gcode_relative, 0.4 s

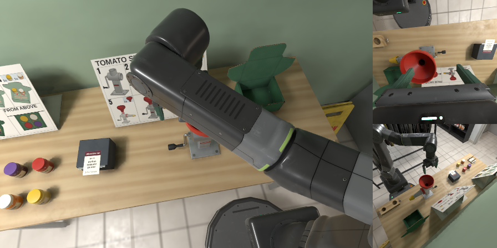R 442 298 377, 0 -1 -100, 1 100 -1, 110. Base. Camera 188 325 844, 42 -4 -90, -17 -98 -3

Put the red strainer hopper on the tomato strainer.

M2
